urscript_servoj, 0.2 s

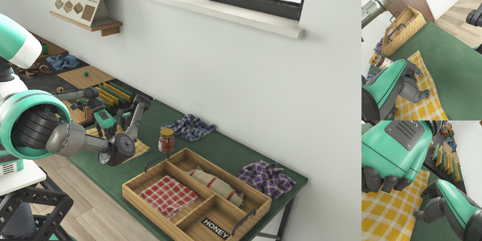R joints 57 11 -51 67 70 -72 -51, 541 43 21, 1 0 -100, 5 100 0, 24, tips 15 20 124, 15 74 125, 6 43 74, -10 40 66, -21 39 60. L joints 38 34 -44 106 72 -76 -44, 417 44 24, -1 0 -100, 0 100 0, 24, tips 15 -20 124, 15 -74 125, 7 -43 74, -10 -40 66, -22 -39 59. Torso joints 238. Base. Camera -236 -1032 888, 62 58 -52, 70 -71 5
servoj([1.0025, 0.1894, -0.8873, 1.1679, 1.2255, -1.2515, -0.8945]) # right
rq_move(192) # right
set_thumb([0.015, 0.020, 0.124]) # right
set_index([0.015, 0.074, 0.125]) # right
set_middle([0.006, 0.043, 0.074]) # right
set_ring([-0.010, 0.040, 0.066]) # right
set_little([-0.021, 0.039, 0.060]) # right
servoj([0.6593, 0.5964, -0.7672, 1.8418, 1.2493, -1.3222, -0.7722]) # left
rq_move(191) # left
set_thumb([0.015, -0.020, 0.124]) # left
set_index([0.015, -0.074, 0.125]) # left
set_middle([0.007, -0.043, 0.074]) # left
set_ring([-0.010, -0.040, 0.066]) # left
set_little([-0.022, -0.039, 0.059]) # left
set_torso([0.238])
set_base([0.000, 0.000, 0.0000])

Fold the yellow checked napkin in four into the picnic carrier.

servoj([0.9900, 0.2025, -0.8853, 1.1794, 1.2268, -1.2483, -0.9006]) # right
set_middle([0.007, 0.044, 0.074]) # right
set_little([-0.021, 0.039, 0.059]) # right
servoj([0.6486, 0.5928, -0.7734, 1.8421, 1.2300, -1.3026, -0.7687]) # left
rq_move(192) # left
set_little([-0.021, -0.040, 0.058]) # left
set_base([0.000, 0.000, 0.0002])
